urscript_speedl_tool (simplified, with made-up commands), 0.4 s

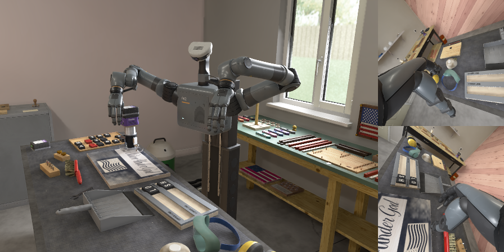R -346 399 1544, 0 100 -3, 0 -3 -100, 55, tips 17 11 123, 27 82 125, 6 82 125, -13 40 66. L 107 316 1173, 0 100 -1, 33 0 94, 96, tips 17 13 122, 29 -106 123, 6 -107 125, -18 -107 121. Base. Camera 674, 0 27 96, 100 -1 0

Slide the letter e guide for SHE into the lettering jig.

right: speedl(in_tool([-0.159, -0.231, 0.064, 0.01, 0.01, -0.38]), a=5)
right: rq_move(110)
right: set_thumb([0.000, 0.000, 0.000])
right: set_index([0.000, 0.000, 0.000])
right: set_middle([0.000, 0.000, 0.000])
right: set_ring([0.000, 0.000, 0.000])
left: speedl(in_tool([0.000, 0.000, 0.000, 0.00, 0.00, 0.00]), a=5)
left: rq_move(0)
left: set_thumb([0.000, 0.000, 0.000])
left: set_index([0.000, 0.000, 0.000])
left: set_middle([0.000, 0.000, 0.000])
left: set_ring([0.000, 0.000, 0.000])
set_base([0.000, 0.000, 0.000])
